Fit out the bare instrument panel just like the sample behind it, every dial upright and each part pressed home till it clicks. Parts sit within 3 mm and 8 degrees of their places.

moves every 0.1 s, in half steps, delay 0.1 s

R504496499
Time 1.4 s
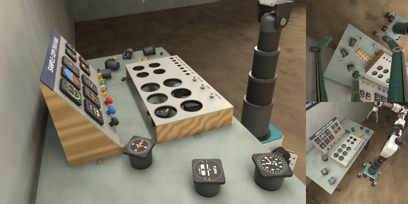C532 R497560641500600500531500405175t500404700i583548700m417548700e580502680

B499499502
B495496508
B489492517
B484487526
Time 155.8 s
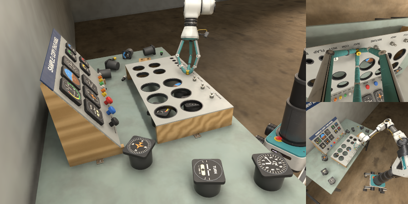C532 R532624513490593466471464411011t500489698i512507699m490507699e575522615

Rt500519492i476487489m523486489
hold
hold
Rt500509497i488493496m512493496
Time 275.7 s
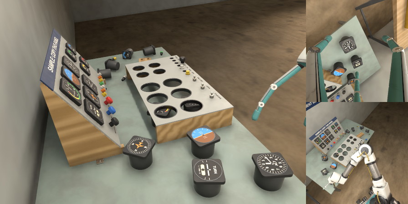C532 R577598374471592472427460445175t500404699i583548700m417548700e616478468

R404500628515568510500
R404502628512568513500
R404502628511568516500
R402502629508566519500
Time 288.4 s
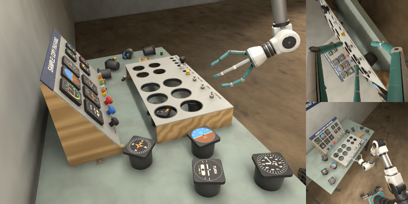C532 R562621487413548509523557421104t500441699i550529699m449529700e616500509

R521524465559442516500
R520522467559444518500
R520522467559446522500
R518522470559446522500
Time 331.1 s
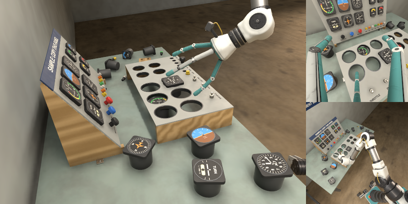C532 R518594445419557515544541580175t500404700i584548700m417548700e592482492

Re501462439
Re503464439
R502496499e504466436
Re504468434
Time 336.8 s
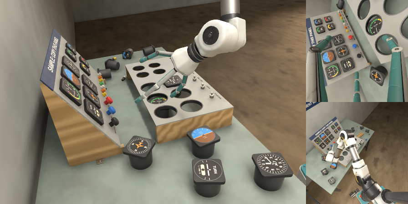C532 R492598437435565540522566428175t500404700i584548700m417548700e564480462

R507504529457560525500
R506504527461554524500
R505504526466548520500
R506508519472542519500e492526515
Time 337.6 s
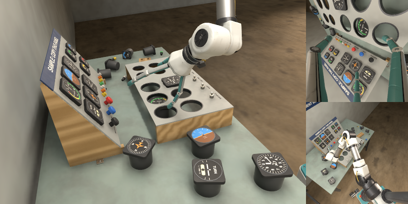C532 R493604444442567547472537412175t500404700i584548700m417548700e562486466

R491560511501500504500
R482562518506500507500
R476560524510500512500
R472554525513500517500
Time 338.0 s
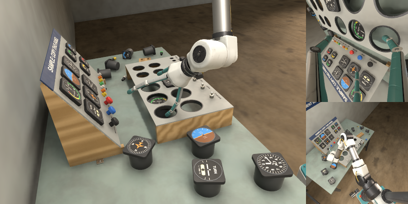C532 R491614446440564549470539413175t500404700i584548700m417548700e558493461

R472548525517500522500
R475542522520500525500
R482536518522500527500
R492524517522510527500
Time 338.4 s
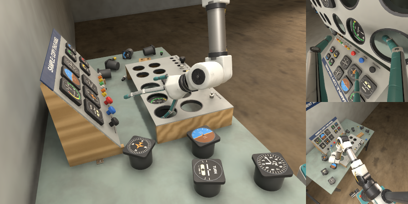C532 R485621450433550555464543417175t500404700i584548700m417548700e553504453

R503510516522520525500
R508500512516518518500
R506496507509512510500
hold
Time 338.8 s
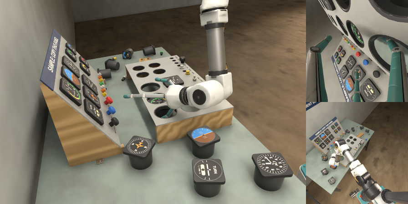C532 R485622453433537565453546425175t500404700i584548700m417548700e551513447

hold
hold
R507498508506514505500
R511498517511526509500
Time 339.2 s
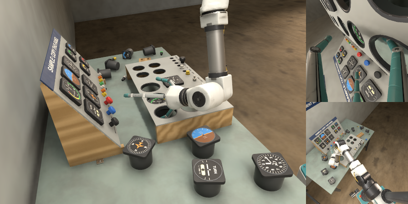C532 R486622453435535567451547427175t500404700i584548700m417548700e551514447

R514498525514538513500
R517498528516542512500
R516498535513542509500
R517498537509538503500i500496500
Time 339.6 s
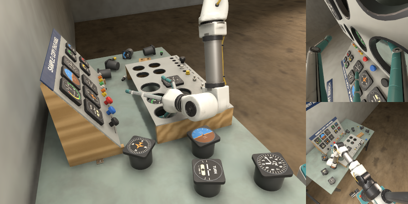C532 R488621458449526582433548443175t500404700i583551699m417548700e550522442

R517496537504534501500i501495500
R516496533502528499500
R513496530502524499500i501494500
R512496528502520499500
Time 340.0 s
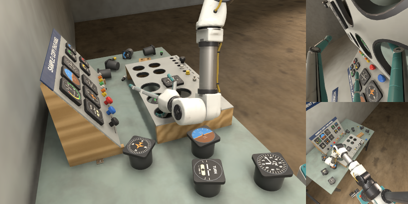C532 R491621464464525590424548456175t500404700i583550699m417548700e550525440

R514496525502520499500i501495501
R516498525502520499500i500495501
R517498522502520499500
R520498517502520499500i499495501
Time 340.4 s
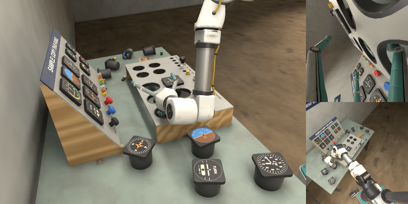C532 R494621468474524594419548466175t500404700i584548699m417548700e550527439

R516496512502514499500
R511494503
R506486486496498499500i499496502
R504476463491492498500
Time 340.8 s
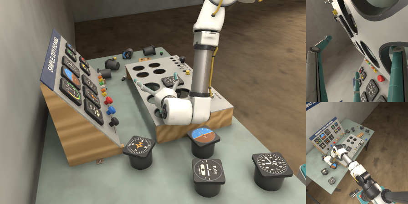C532 R496621469480524595418548470175t500404700i584546700m417548700e550527438

R509464445489490497500i499498501
R515458431486494496500i500502499
R518450428482498495500i500504499
R518444428480500495500
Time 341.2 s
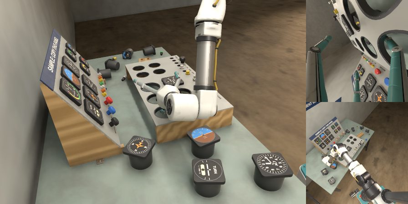C532 R497616459476531592420548463175t500404700i583546700m417548700e550521441

R519432436476500495500e504460536
R517426445475500493500
R516422454473500493500
R514424463476500495500
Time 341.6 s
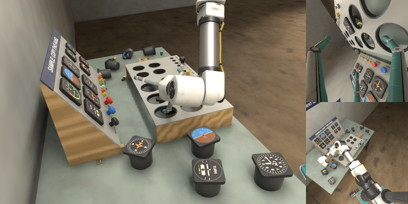C532 R500605448477545587422545457175t500404700i583548700m417548700e551513449

R505432476482500497500
R497440490
R492450502
R492458507
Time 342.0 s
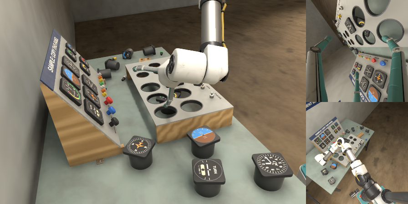C532 R500596445478552583423542453175t500404700i583548700m417548700e553507454

R495470506
R497478505
hold
R501492502
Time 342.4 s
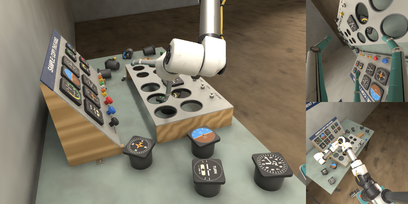C532 R498592446478552583422542453175t500404700i583548700m417548700e553506456

hold
hold
hold
B500499500
B502494496
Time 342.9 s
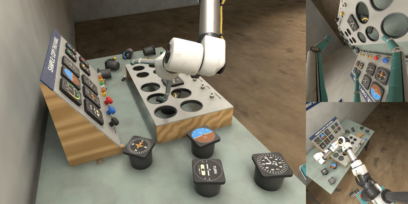C532 R498592446478551583422542453175t500404700i583548700m417548700e553506456

B505484488
B508472480
B511461473
B513453467
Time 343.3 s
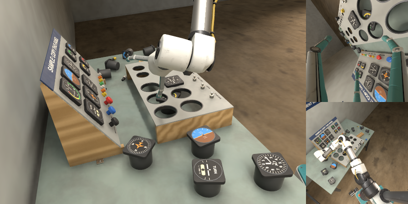C532 R490591454482551584420542457175t500404700i583548700m417548700e544507460

B514448462
B514446460
B515447461
B514450463
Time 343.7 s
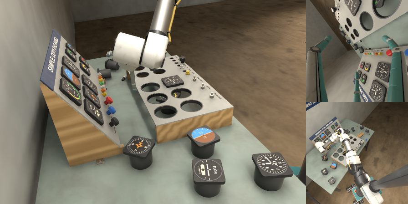C532 R467593474493552585416543467175t500404700i583548700m417548700e524507473

B513456466
B510463472
B508473479
B505483487
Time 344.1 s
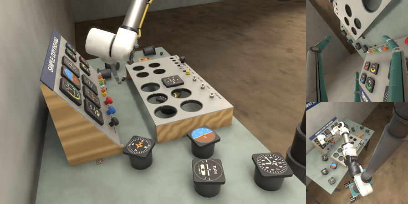C532 R455593490500552586413543474175t500404700i583548700m417548700e512505486

hold
R510492497500500500500
hold
hold
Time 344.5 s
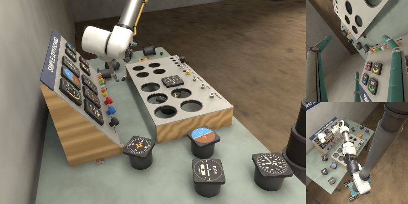C532 R455591491500551586413542475175t500404700i583548700m417548700e511505487

hold
hold
hold
hold
